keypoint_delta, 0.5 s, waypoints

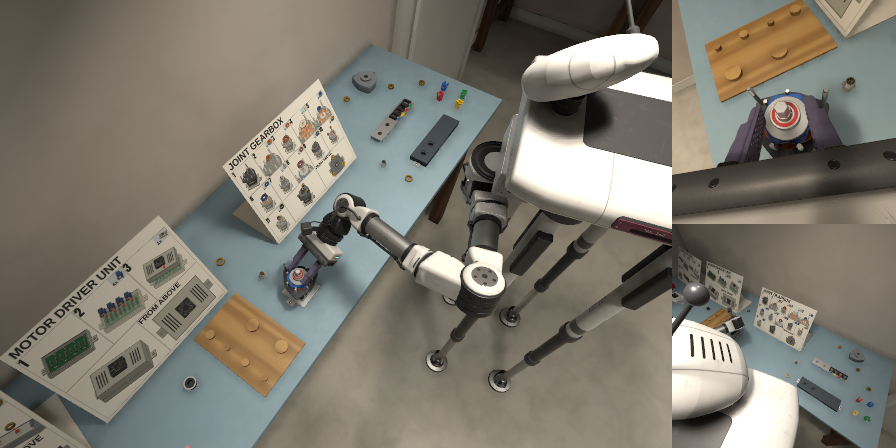R -105 1011 479, -59 64 -49, -64 0 77, 42. Base. Camera 1968, -1 85 53, 100 1 0

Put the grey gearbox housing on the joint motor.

R522451523499501502501502503 B500500500
